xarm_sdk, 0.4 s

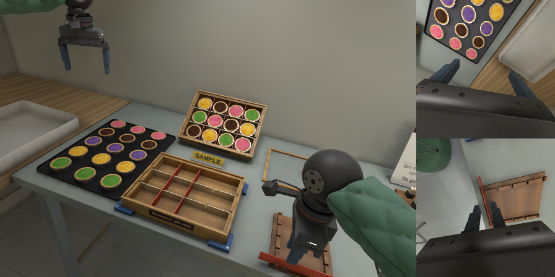R 368 -596 68, 0 0 -100, 94 -34 0, 24. L 867 -29 251, 0 0 -100, 0 100 0, 110. Camera 82 -356 513, 84 -9 -53, -4 -99 11
right.set_servo_cartesian([367.6, -595.9, 68.1, -179.9, 0.0, 70.0])
right.set_gripper_position(187)
left.set_servo_cartesian([867.4, -29.3, 251.1, 179.9, -0.2, -180.0])
left.set_gripper_position(850)

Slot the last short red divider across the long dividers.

right.set_servo_cartesian([355.6, -627.8, 36.0, -180.0, 0.0, 70.0])
left.set_servo_cartesian([866.5, -28.7, 252.2, 180.0, 0.0, -180.0])
